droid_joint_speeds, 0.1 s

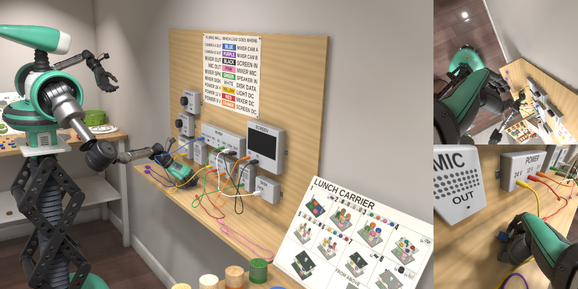R joints 20 44 -42 94 0 -64 123, 541 -304 17, 48 22 -85, 42 -91 0, 17, tips 17 25 106, 17 69 108, 6 43 74, -10 40 66, -21 39 59. L joints -22 83 43 120 117 -75 134, 406 253 408, 35 -91 -21, -10 -25 96, 20, tips 15 -29 124, 21 -64 125, 4 -65 125, -12 -65 122, -28 -67 109. Torso joints 391. Base. Camera -345 -1966 737, 51 82 -28, 85 -52 1

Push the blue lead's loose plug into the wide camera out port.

[0.06, -0.21, -0.02, -0.30, -0.17, -0.12, 0.10, 0.83, 0.000, 0.000, 0.000, 0.000, 0.000, 0.000, 0.000, 0.000, 0.000, 0.000, 0.000, 0.000, 0.000, 0.000, 0.000, 0.00, 0.01, 0.00, -0.01, 0.00, 0.01, 0.00, 0.79, 0.000, 0.000, 0.000, 0.000, 0.000, 0.000, 0.000, 0.000, 0.000, 0.000, 0.000, 0.000, 0.000, 0.000, 0.000, 0.000, 0.000, 0.000, 0.00]
